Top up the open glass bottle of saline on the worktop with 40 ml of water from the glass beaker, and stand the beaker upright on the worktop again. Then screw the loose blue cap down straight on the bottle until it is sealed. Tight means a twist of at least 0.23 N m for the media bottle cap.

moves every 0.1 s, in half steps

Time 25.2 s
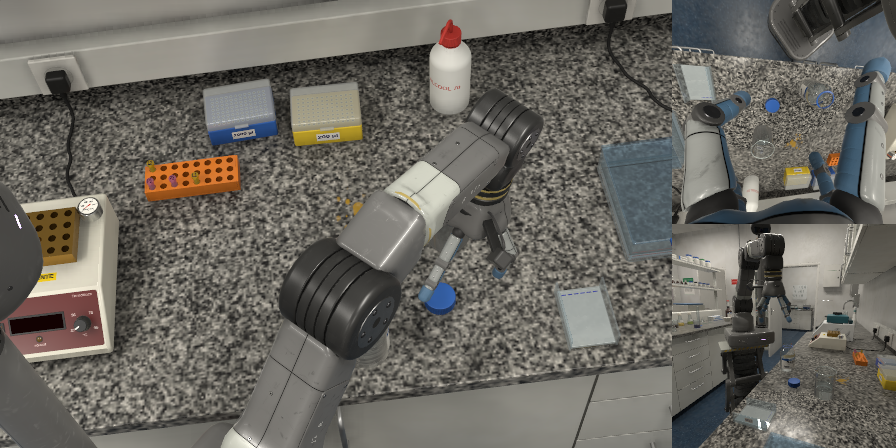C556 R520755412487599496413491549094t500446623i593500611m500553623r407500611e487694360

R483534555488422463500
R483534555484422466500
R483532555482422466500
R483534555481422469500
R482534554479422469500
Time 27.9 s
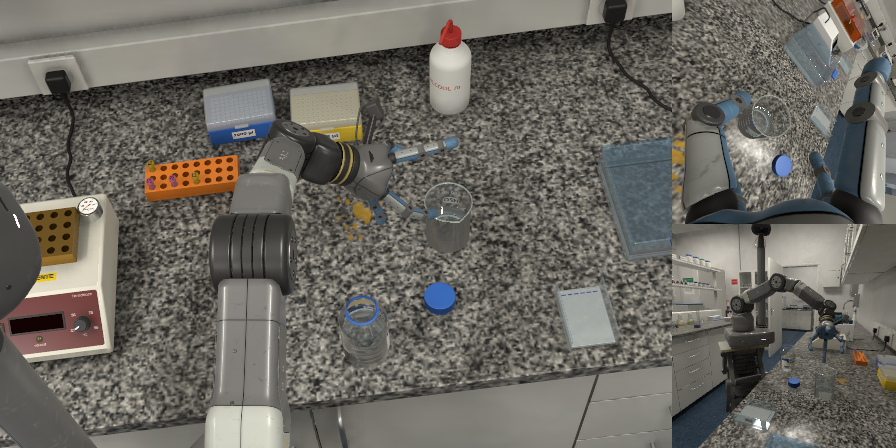C556 R509783457579560515519500402094t500446623i593500611m500553623r407500611e462718387

R506510497
R512522498
R520536501
R527546504
R527548504
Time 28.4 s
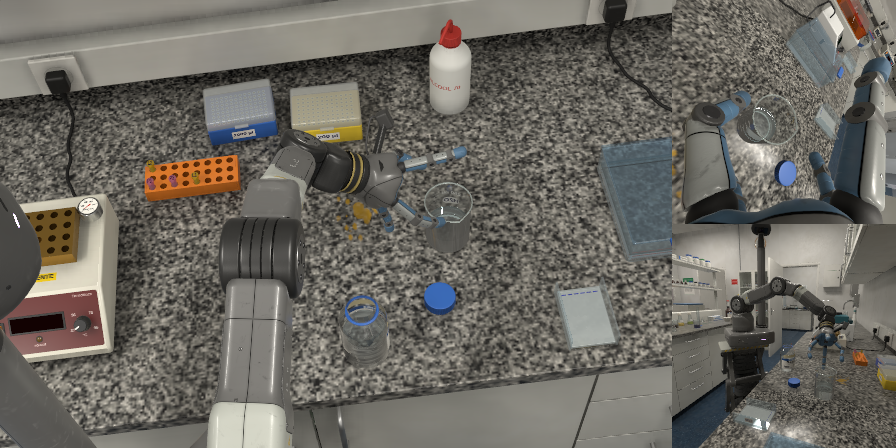C556 R513791458579560515519500402094t500446623i593500611m500553623r407500611e464724389

R525544502
R520536501
R516528499
R512520498
R510512498
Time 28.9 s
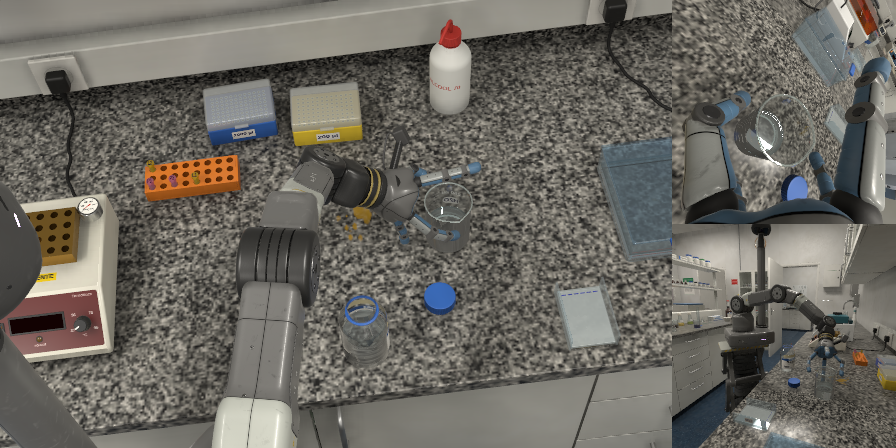C556 R518800459579560515519500402094t500446623i593500611m500553623r407500611e467732391

R506504499
R502500498
hold
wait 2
Rt500506500m500495500
hold
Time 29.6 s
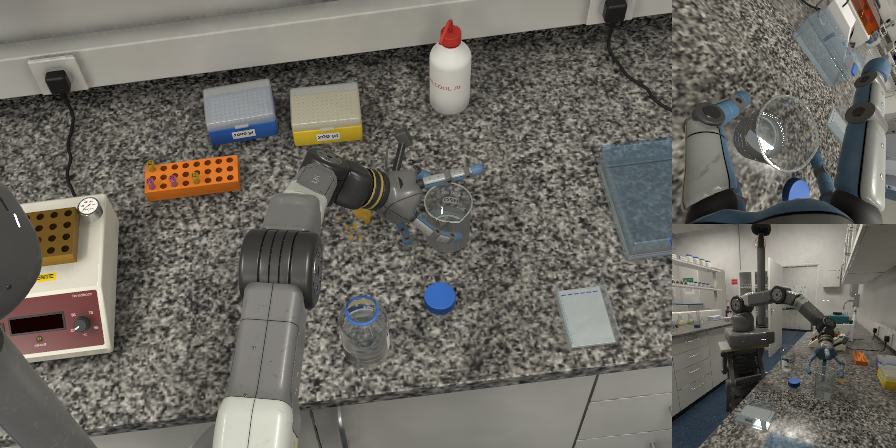C556 R519801459579560515519500402092t500447623i593500611m500553623r407500611e468733391

hold
Rm500495500
Rm500495500
Rt500501500m500495500
Rt500502500m500495500
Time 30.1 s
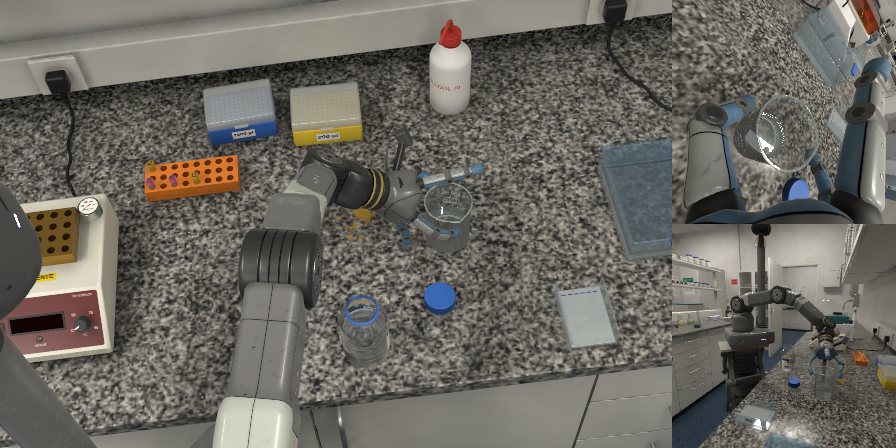C556 R519801459579560515519500402081t500452623i593500611m500546623r407500611e468733391

Rt500503500m500495500
Rt500504500m500495500
Rt500505500m500495500
Rt500505500m500495500
Rt500505500m500495500
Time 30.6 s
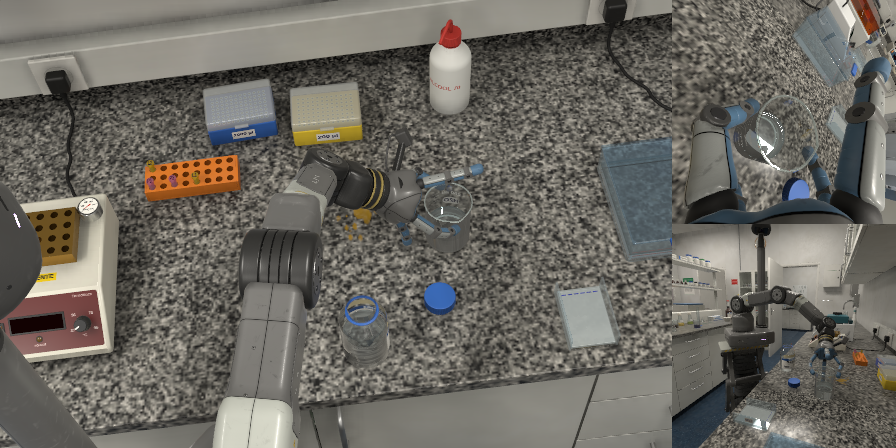C556 R519801459579560515519500402069t500458623i593500611m500540623r407500611e468733391

Rt500501500m500499500
Rt500512498i502500499m500482496r498500499
Rt500523493i499500501m500467487r501500501
Rt500531488i496500503m500457478r504500503
R499496496i494500504m500459480r506500504
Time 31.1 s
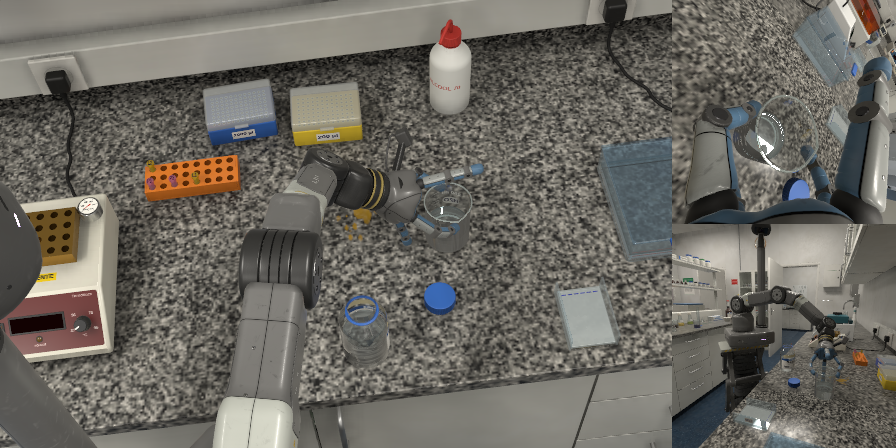C556 R519801459579560515519500402064t500460623i593500612m500537623r407500612e468733391

R499488496t500532488i495500504m500458479r505500504
R499480496t500531488i494500504r506500504
R497466494502502500500i494500504r506500504
R492454491504504499500
R485450484506510499500i495500503r505500503
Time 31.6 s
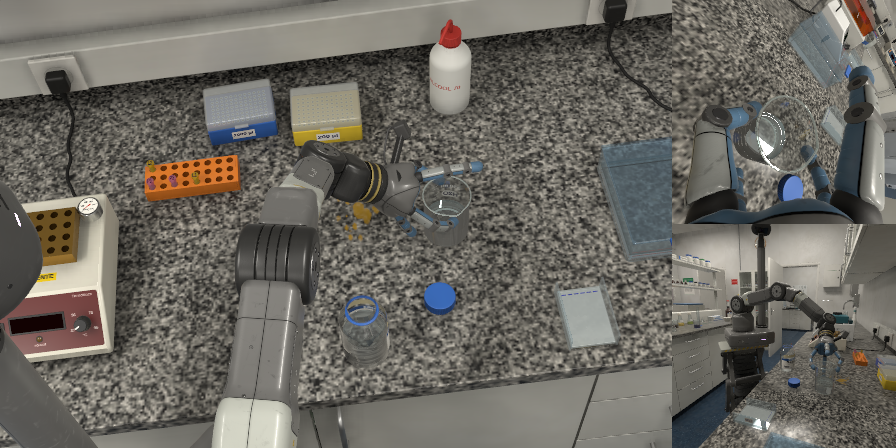C556 R518795459579560515518501402064t500461623i584500618m500538623r416500618e467728390

R480452475508516501500i495500503r505500503
R473460468512522500500
R465466461516528499500
R461470458518530499500
R461470458516530499500
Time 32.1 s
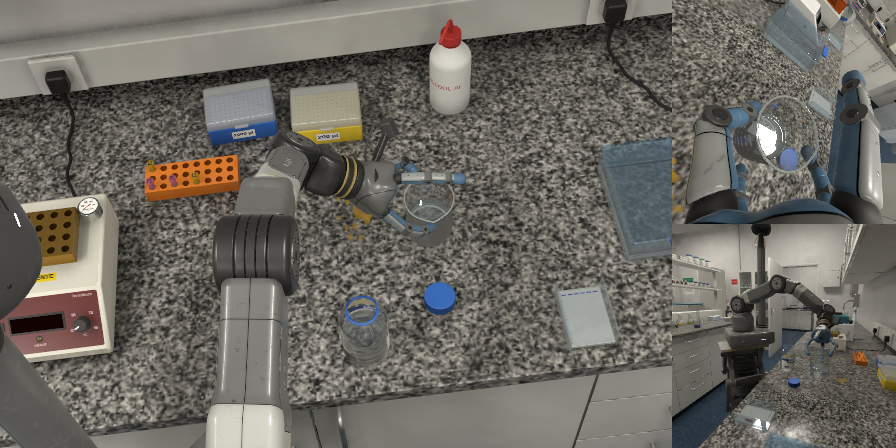C556 R510786450581558506497513401064t500461623i579500621m500538623r420500620e462719387

R463472457516530499500
R461472458518530499500
R463472457518530501500
R461472458516530501500
R463474459516528499500
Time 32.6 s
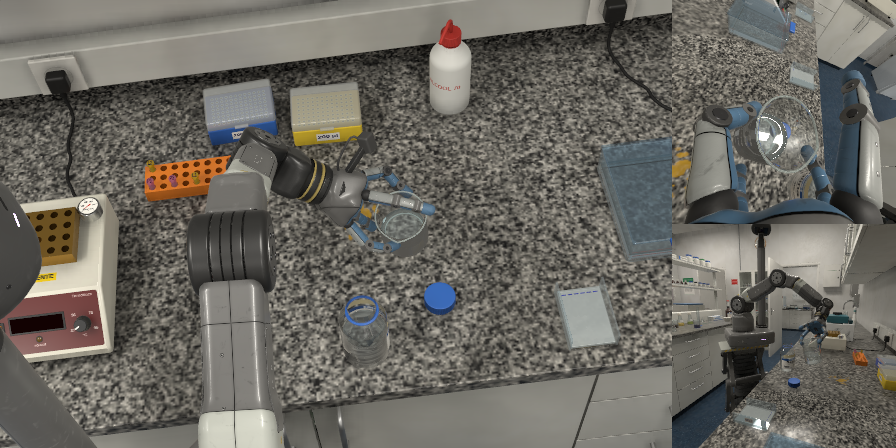C556 R499779439580559492470529409064t500461623i579500621m500538623r421500621e457712383

R465476461518526499500
R472478462522522496500
R478482463522516496500
R483488468523508494500
R487490472525504492500
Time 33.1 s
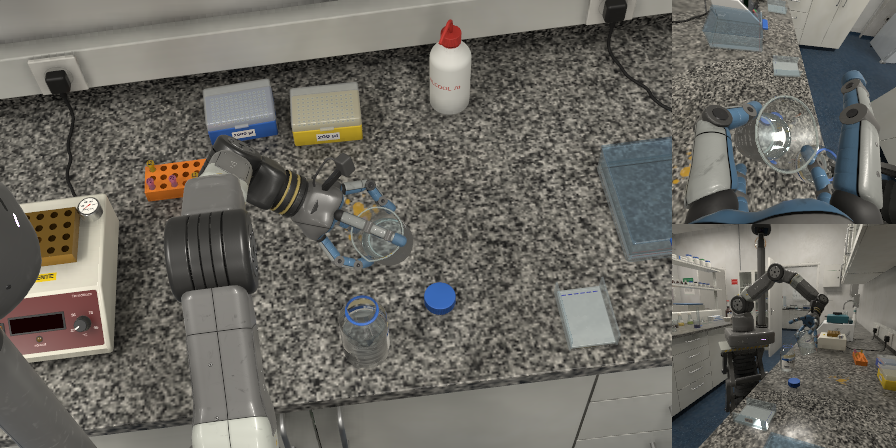C556 R492775430581559491457546422064t500461623i579500621m500538623r421500621e454704378

R489492471527502492500
R491494471527500492500
R492494473527500492500
R492494473527500490500
R492494477523500490500
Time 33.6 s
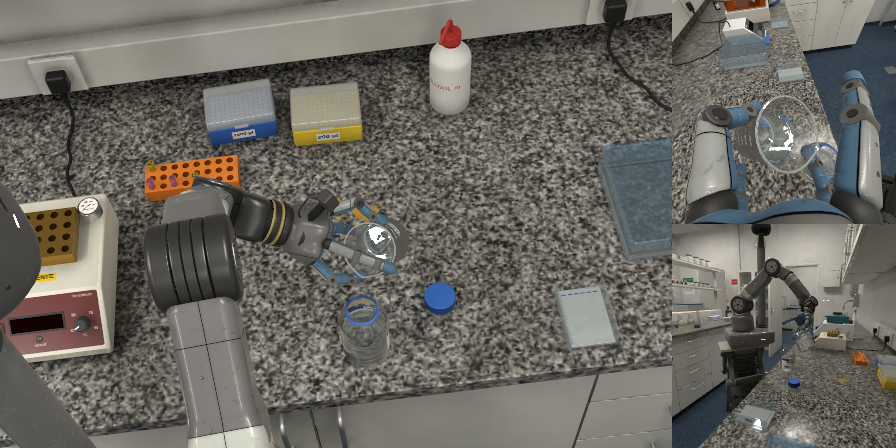C556 R490774423585552504462568437064t500461623i579500621m500538623r421500621e451698372

R493496481519500493500
R495496485515500495500
R498496488510500498500
hold
R499496496
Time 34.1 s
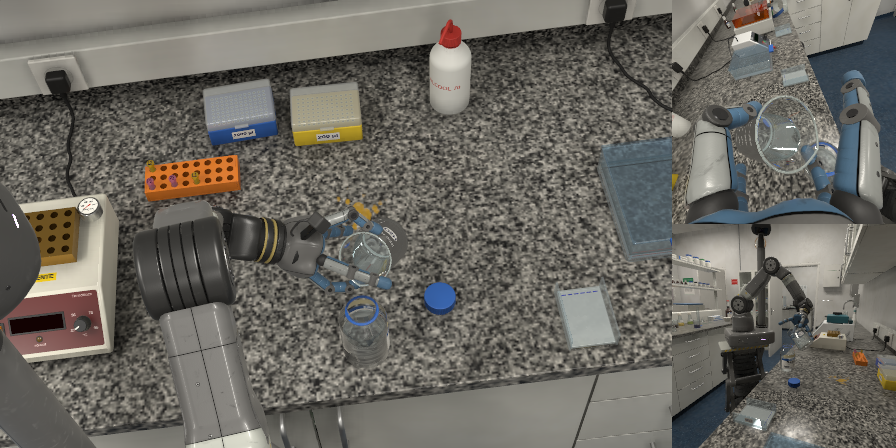C556 R489773420587548510464576445064t500461623i579500621m500538623r421500621e450696369

hold
hold
hold
R499498496502500498500
hold
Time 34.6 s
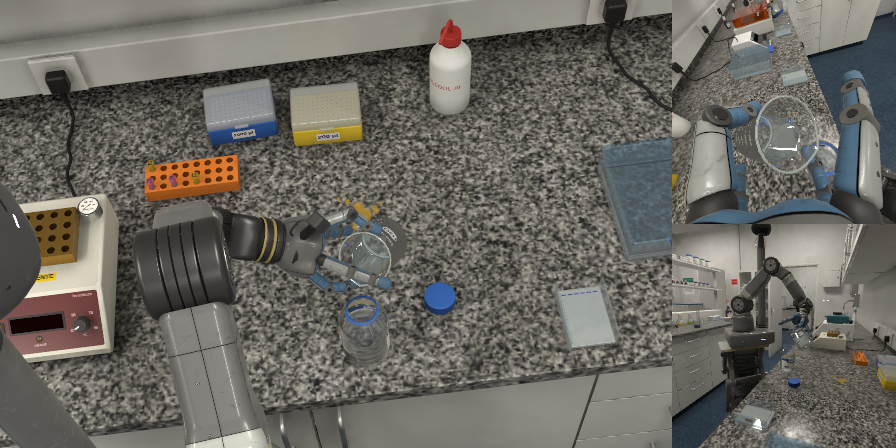C556 R489773420587548510465576445064t500461623i579500621m500538623r421500621e450696370

hold
hold
R502496498
hold
hold
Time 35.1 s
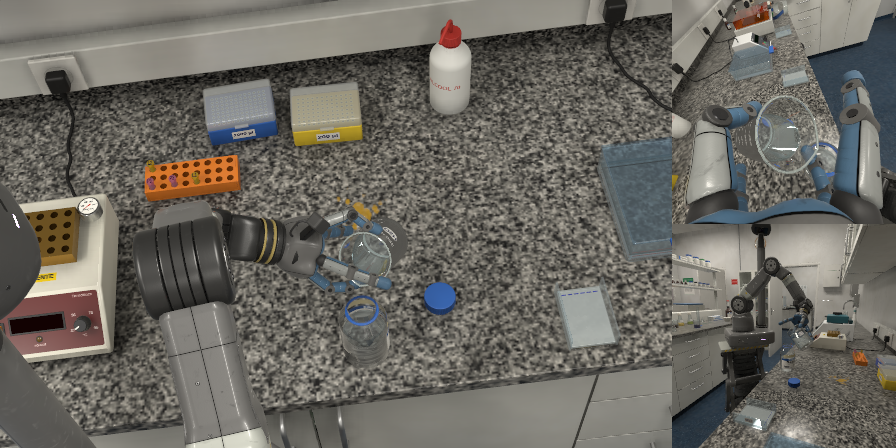C556 R489773421587548510465576445064t500461623i579500621m500538623r421500621e450696370

hold
hold
hold
hold
hold
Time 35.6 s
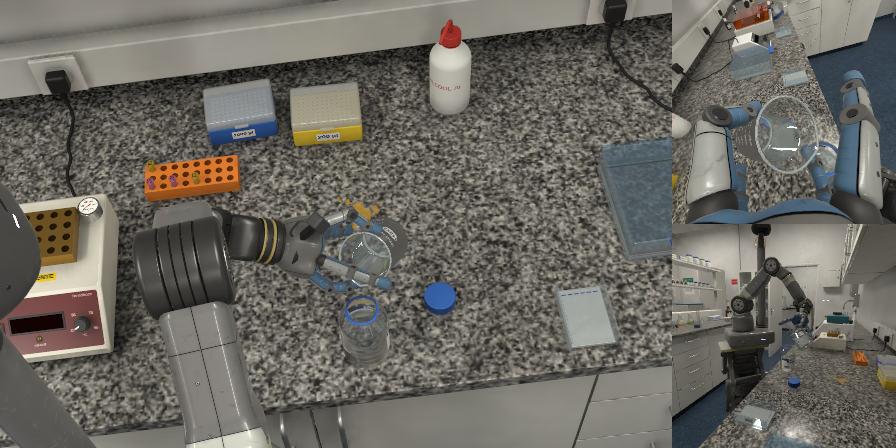C556 R489773421587548510465576446064t500461623i579500621m500538623r421500621e450696370

hold
hold
hold
R499496496504500499500
R499496494506500499500
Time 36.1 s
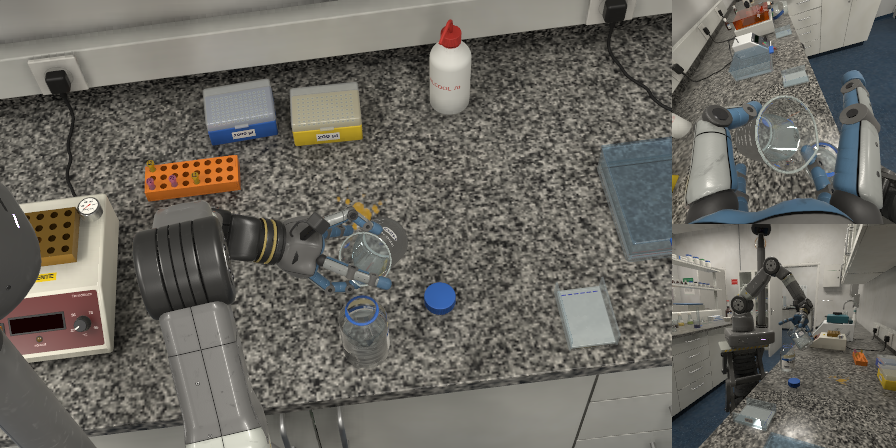C556 R489773420587547510465577446064t500461623i579500621m500538623r421500621e450696370

R499496494510498496500
R499498492514496496500
R497498492515496495500
R497496492515498494500
R499496492513498494500
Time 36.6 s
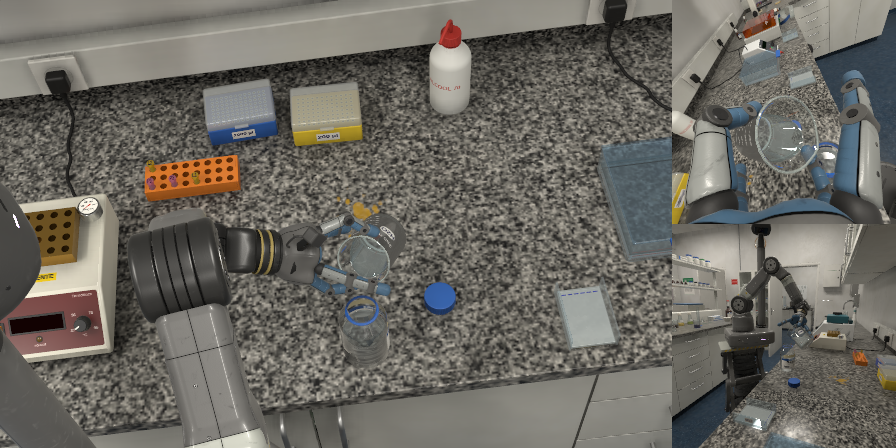C556 R488773420589542518469584455064t500461623i579500621m500538623r421500621e448695369

R501496494512498496500
R499496494508498497500
R499496496506500497500
R499498496504500499500
R499498496504500499500
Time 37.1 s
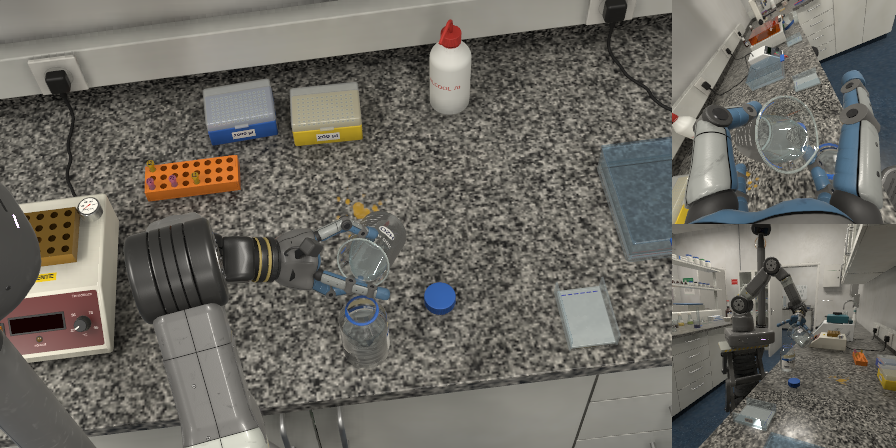C556 R488773419590539521472587460064t500461623i579500621m500538623r421500621e448695369

hold
R501496496502500500500
R501496496504500499500
hold
R499496496504500497500
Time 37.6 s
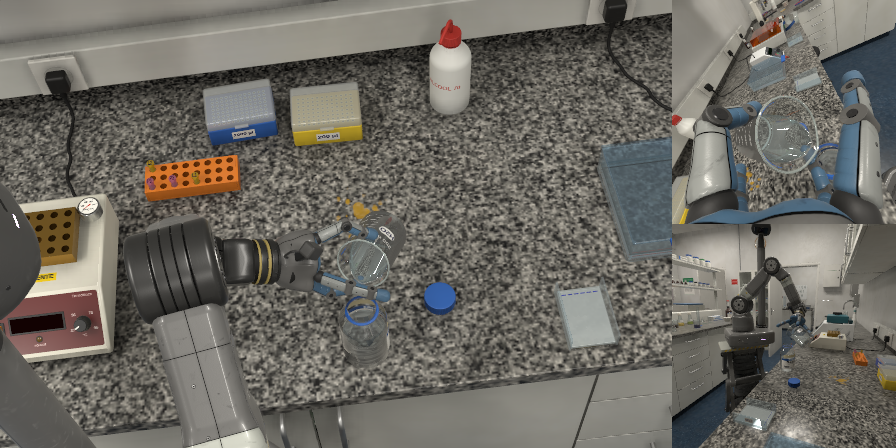C556 R488773419590538522472588462064t500461623i579500621m500538623r421500621e448695368

hold
R499496496504500499500
R501496496504500499500
R501496496504500499500
R499496496504500499500
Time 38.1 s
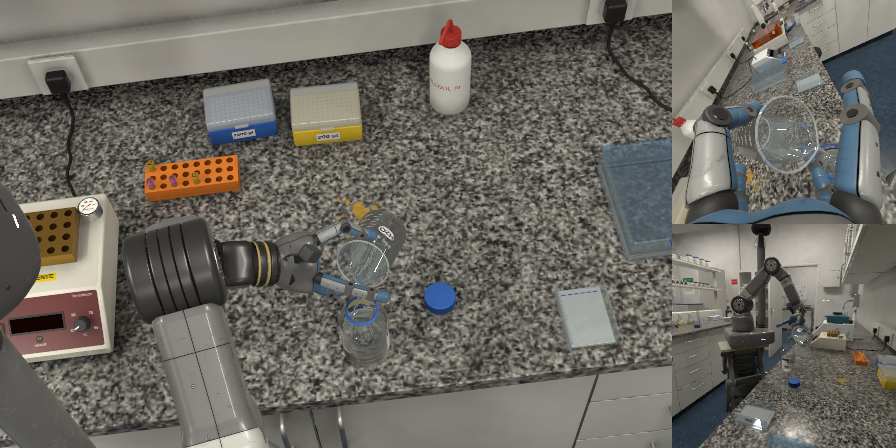C556 R488773419590536523473589464064t500461623i579500621m500538623r421500621e447695369

R499496496504500497500
hold
R499496496504500499500
R499496496504500499500
hold
